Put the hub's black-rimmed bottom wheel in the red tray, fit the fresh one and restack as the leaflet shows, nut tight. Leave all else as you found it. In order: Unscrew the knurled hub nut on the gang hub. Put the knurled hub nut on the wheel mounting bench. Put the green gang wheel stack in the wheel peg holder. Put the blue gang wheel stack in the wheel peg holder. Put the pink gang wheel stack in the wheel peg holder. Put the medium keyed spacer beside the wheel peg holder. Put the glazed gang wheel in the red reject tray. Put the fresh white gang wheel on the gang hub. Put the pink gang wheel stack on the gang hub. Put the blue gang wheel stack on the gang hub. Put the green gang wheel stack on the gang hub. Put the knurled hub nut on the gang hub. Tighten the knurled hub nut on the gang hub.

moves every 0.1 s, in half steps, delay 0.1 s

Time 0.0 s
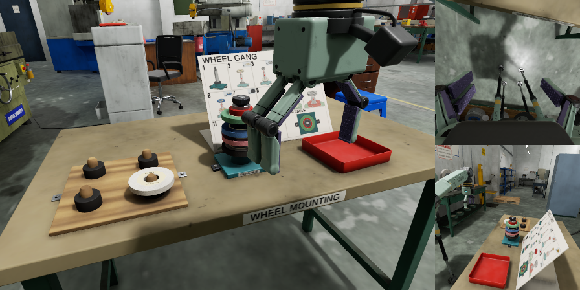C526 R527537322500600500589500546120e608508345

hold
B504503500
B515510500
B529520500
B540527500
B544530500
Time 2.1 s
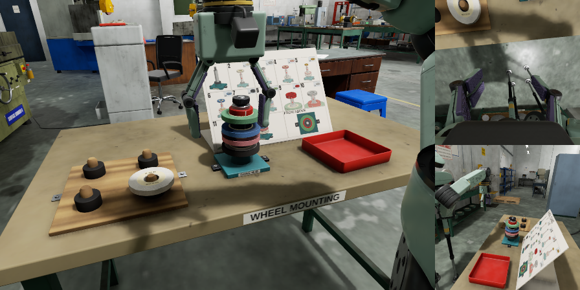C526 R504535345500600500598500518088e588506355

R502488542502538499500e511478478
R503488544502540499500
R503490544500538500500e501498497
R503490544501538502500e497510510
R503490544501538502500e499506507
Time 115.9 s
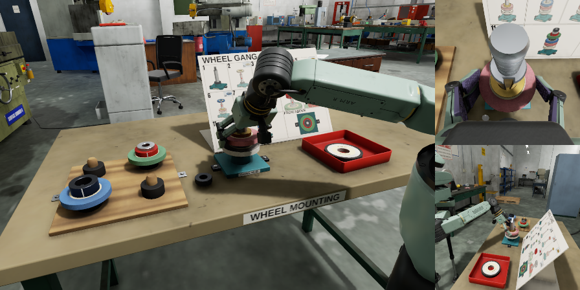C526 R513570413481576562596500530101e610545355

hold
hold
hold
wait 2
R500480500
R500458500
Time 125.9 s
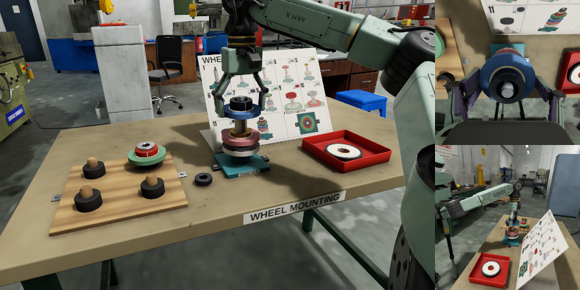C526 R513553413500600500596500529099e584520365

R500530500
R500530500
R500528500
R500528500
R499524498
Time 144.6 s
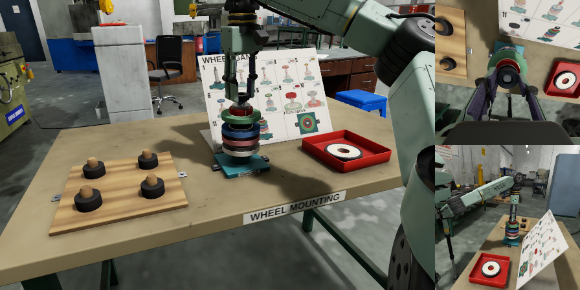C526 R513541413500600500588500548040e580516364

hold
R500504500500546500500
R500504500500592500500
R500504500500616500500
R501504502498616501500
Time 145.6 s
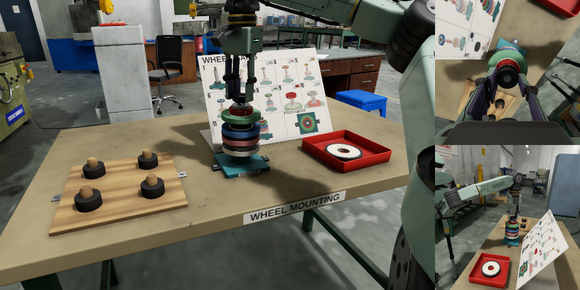C526 R513541413499600500560500420040e581509360

R503504501499618498500
R503504501499618498500e501502502
R503504501499618498500
R502504499499616498500e501504502
R502504499499616498500e501504502
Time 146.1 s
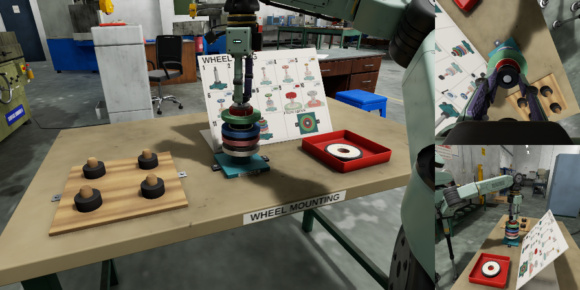C526 R513541413500600500463500407040e581506359

R502504499497618499500
R502504499498616501500e502500499
R502504499498616501500e503506501
R502504499498618501500e502512506
R502504499498618501500
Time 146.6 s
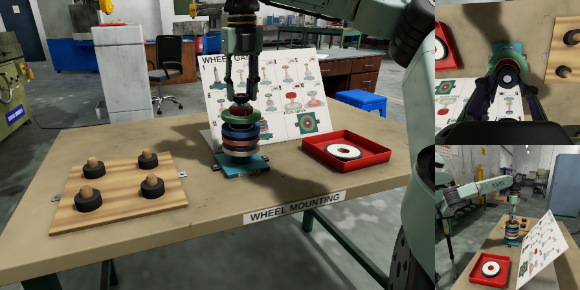C526 R513541413500600501401500484040e581506359

R502504499498618501500e502506504
R502504499498618501500
R501504497498614501500e503504503
R501504497500616500500e504502500
R501504497500616500500e502500499
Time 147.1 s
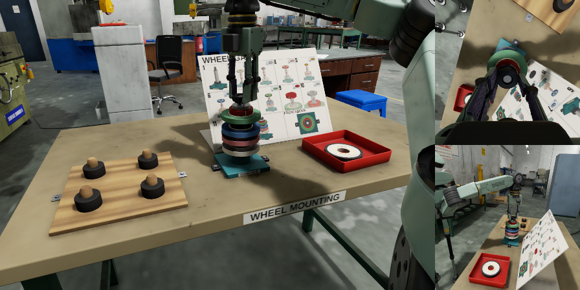C526 R513541413500600500435500576040e581506359

R501504497500618500500e501504502
R500504500498614501500
R500504500498594501500
R500504500500568500500
R500504500500538500500
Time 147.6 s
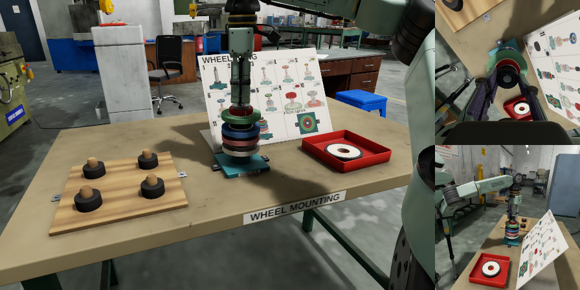C526 R513542413500600500521500598040e581505358

hold
hold
hold
R500504500500500500510
hold
hold
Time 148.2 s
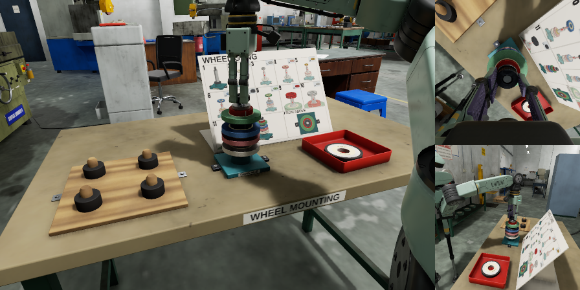C526 R513542413500600500532500595041e581504357

hold
hold
hold
R500500500500476500500
R500500500500434500500
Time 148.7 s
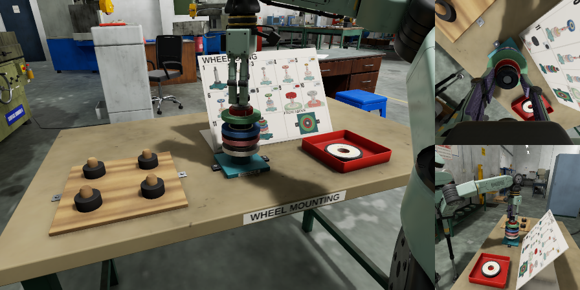C526 R513542413500600500531500595051e581504357

R500500500500402500500
R500500500500388500500
R500500500500388500500
R500500500500388500500e497530519
R500500500500388500500
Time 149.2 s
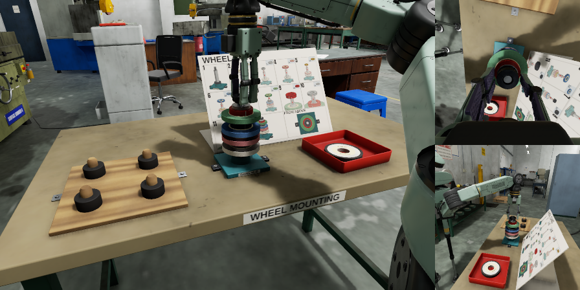C526 R513542413500600500446500584051e581509360

R498500501500388500500
R500500500500386500500
R499502498500386500500
R500500500502386499500
R500500500502386499500e500500500
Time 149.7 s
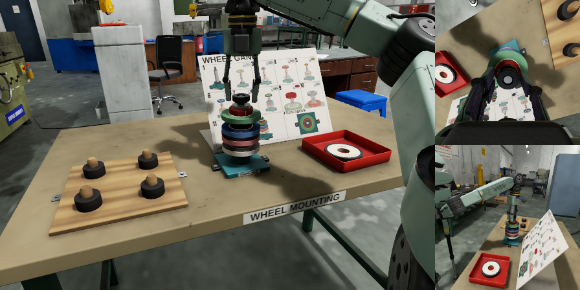C526 R513542413500600500400500501051e581516364

R500500500500386500500
R500500500500390500500e500498500
R500500500500386500500e501494497
R500500500500386500500
R500500500500388500500e500502500
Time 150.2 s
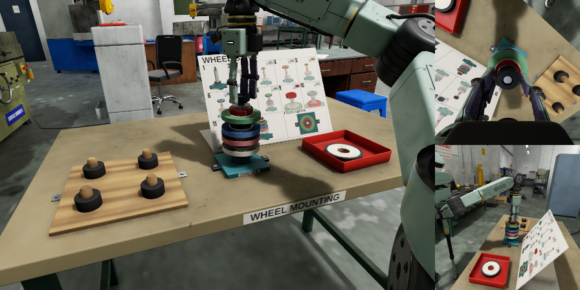C526 R513542413500600500446500416051e581516364

R500500500500388500500e501496497
R500498500500388500500
R500498500500390500500e499504503
R500502500500390500500e503494497
R500500500500386500500
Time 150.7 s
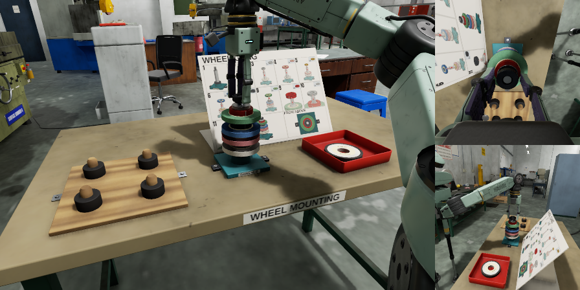C526 R513542413500600500541500409051e580517364

R502498499500388500500
R500500500500388500500e500498500
R500502500500386500500
R500498500500390500500e498502501
R500502500500390500500e499496498
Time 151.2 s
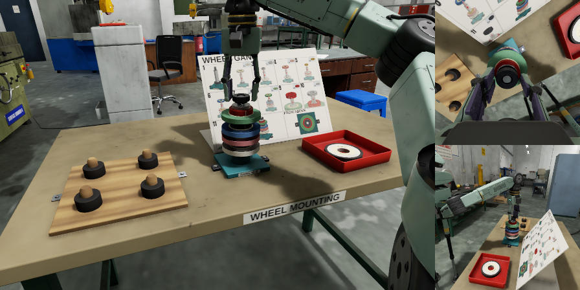C526 R513542413500600500599500486051e581516364

R498500501500388500500
R500498500500398500500
R500500500500420500500
R500502500500448500500
hold
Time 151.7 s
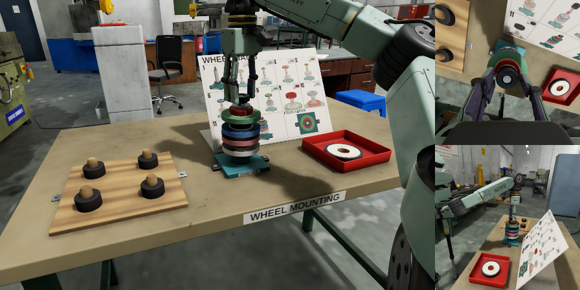C526 R513542413500600500577500564051e580518365

hold
R500500500500500500500
R500500500500500500481
hold
hold
hold
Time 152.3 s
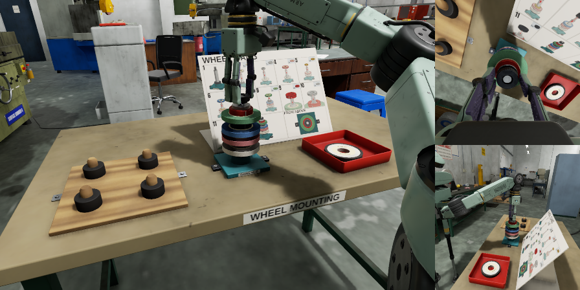C526 R513542413500600500573500568044e580519365

hold
hold
hold
hold
R500500500500524500500e502488495
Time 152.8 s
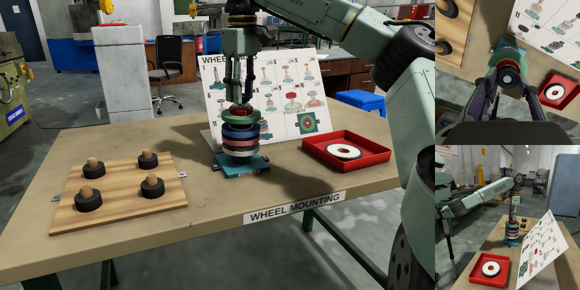C526 R513542413500600500573500568040e580519365

R500500500500566500500
R500500500500598500500
R500500500500612500500
R500500500500614500500
R501500502499612498500
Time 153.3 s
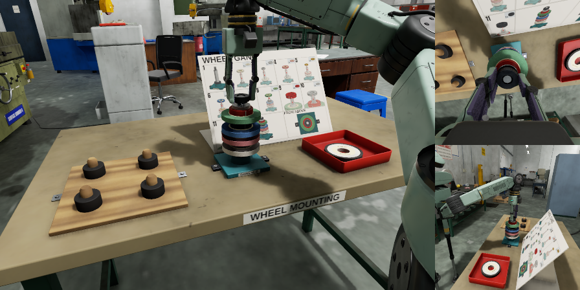C526 R513542413500600500600500506040e581515363

R501500502499612498500
R501500502500614500500
R501500502499612498500
R501500502499614498500
R503500501499614498500e498482490
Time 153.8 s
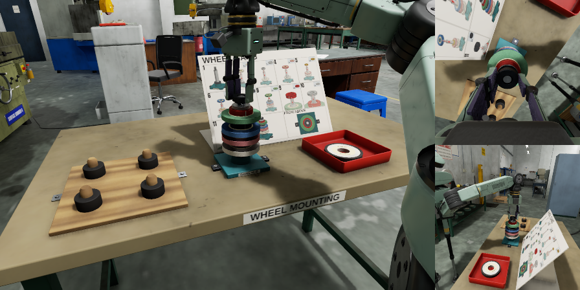C526 R513542413499600500560500420040e581509360

R503500501499612498500e498490494
R503500501499614498500e499496498
R503500501499614498500e498500501
R502500499499612498500e499504503
R502500499497612499500e499506503
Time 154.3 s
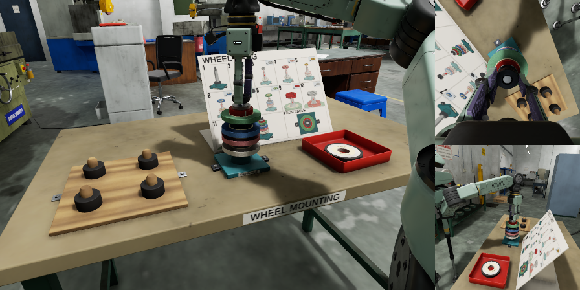C526 R513542413500600500465500406040e581507359

R502500499497614499500
R502500499497612499500e499504503
R502500499500612500500
R502500499500612500500e502508504
R502500499498612501500
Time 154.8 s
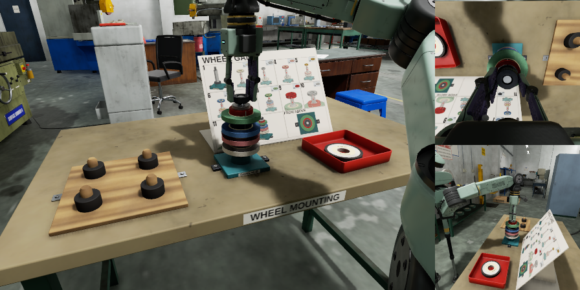C526 R513542413500600501402500479040e581507359

R502500499498612501500e501504502
R502500499500612500500e502504504
R501500497500614500500
R501500497500610500500e501504502
R501500497500614500500
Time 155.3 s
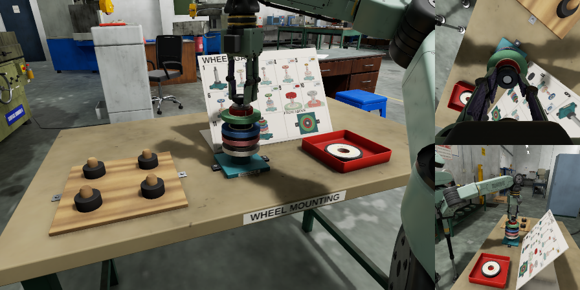C526 R513542413500600500429500571040e581507359

R501500497500612500500e500500500
R499500498500612500500e501500502
R500500500500600500500
R500500500500578500500
R500500500500550500500
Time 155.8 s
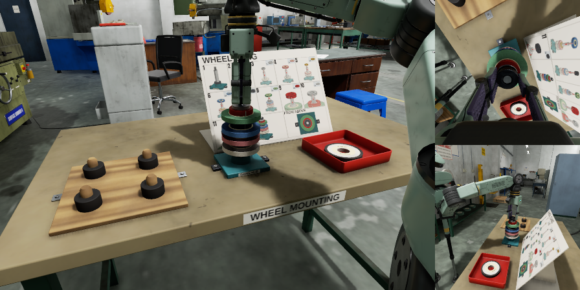C526 R513542413500600500515500599040e581506359

R500500500500524500500
hold
hold
R500500500500500500510
hold
hold
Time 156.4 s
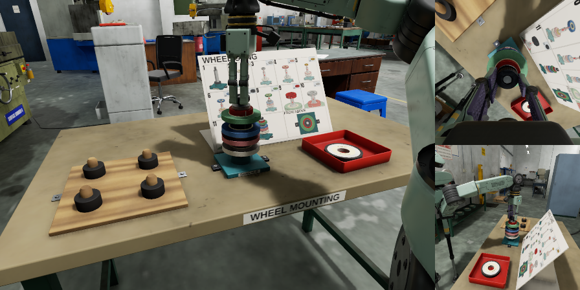C526 R513542413500600500531500595041e581504358

hold
R500500500500492500500
R500500500500456500500
R500500500500416500500
R500500500500394500500
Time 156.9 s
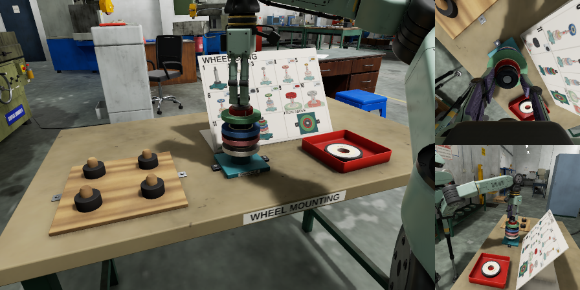C526 R513542413500600500519500598051e581505358

R500500500500386500500
R500500500500388500500e499532518
R500500500500386500500
R500500500500390500500
R500500500500386500500
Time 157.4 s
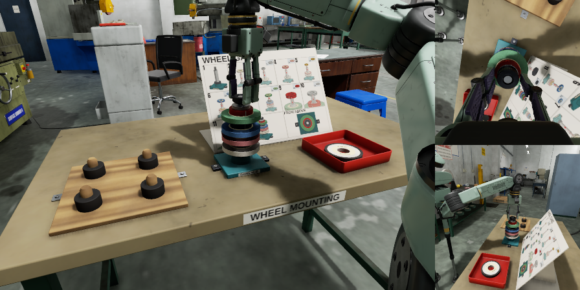C526 R513542413500600500430500572051e581512362

R500502500500386500500
R498502501500388500500
R500500500500386500500e498500501
R500498500500386500500
R500498500500388500500e500502500
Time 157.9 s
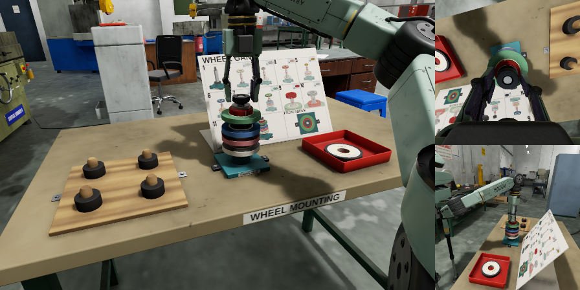C526 R513542413500600500402500480051e581517364

R500502500500386500500e501496497
R500502500500388500500
R500498500500386500500e500502500
R500500500500388500500e501496497
R500500500500388500500
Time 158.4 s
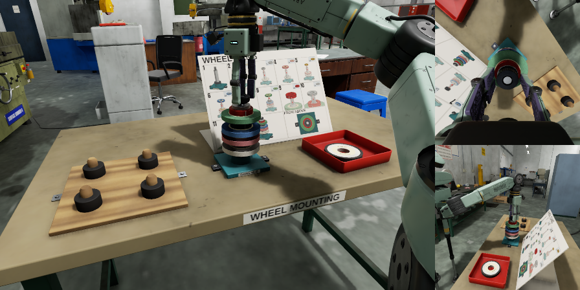C526 R513542413500600500464500407051e580517364

R500500500500388500500e501504502
R500500500500386500500e501496497
R500500500500388500500
R500500500500386500500e499506503
R500500500498388501500e501494497
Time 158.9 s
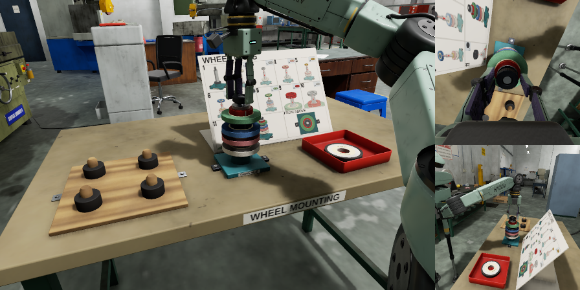C526 R513542413500600500559500420051e580516364

R500500500500390500500
R500498500500388500500
R500502500500388500500e502500499
R500502500500386500500
R502498499500390500500e500502500
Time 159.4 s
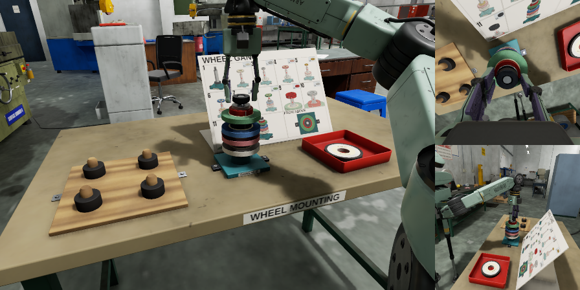C526 R513542413500600500600500505051e580517365

R500500500500408500500
R498500501500432500500
R497500499500464500500
R500500500
R500500500500498500500
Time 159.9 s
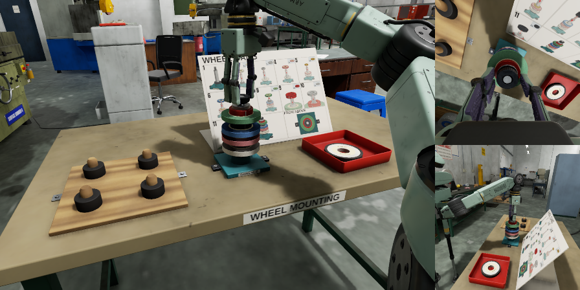C526 R513542413500600500573500568051e580518365

R500500500500500500481
R500500500
hold
hold
hold
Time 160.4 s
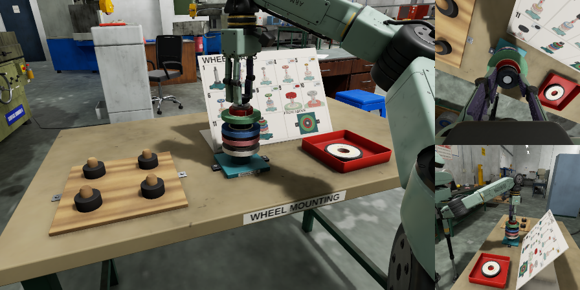C526 R513542413500600500572500569041e580518365

hold
hold
hold
R500500500500508500500
R500500500500544500500
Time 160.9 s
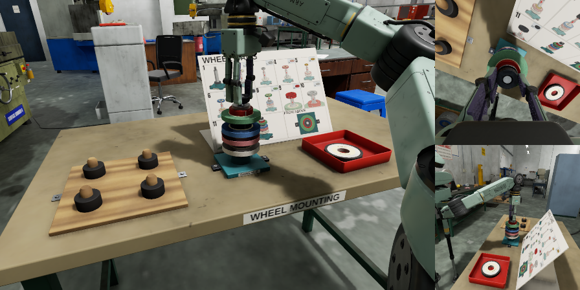C526 R513542413500600500572500569040e580518365

R500500500500584500500
R500500500500608500500
R500500500500612500500
R500500500500614500500
R500500500500614500500
